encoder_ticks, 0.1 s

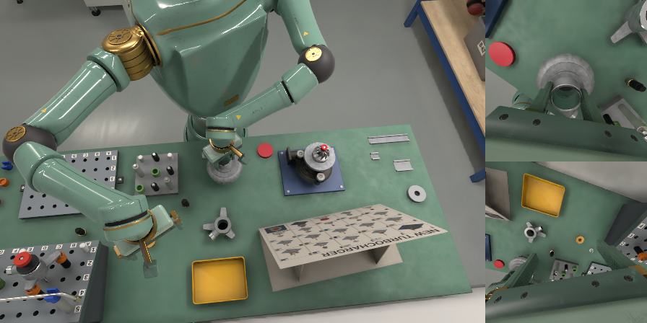R joints 107 69 -90 95 138 -124 70, 462 -422 285, 0 0 -100, 0 -100 0, 110. L joints 97 -17 -112 89 115 -80 128, 309 -140 96, -1 0 -100, 1 -100 0, 50. Torso joints 357. Base. Camera 683 -345 1014, -33 25 -91, 58 81 1
3266,2833,1022,3131,3618,642,2842,110,3156,1859,777,3058,3358,1135,3507,50,357,0,0,2048

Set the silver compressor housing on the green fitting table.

3266,2834,1022,3132,3618,642,2842,110,3122,1853,753,3037,3327,1153,3497,38,357,0,0,2048
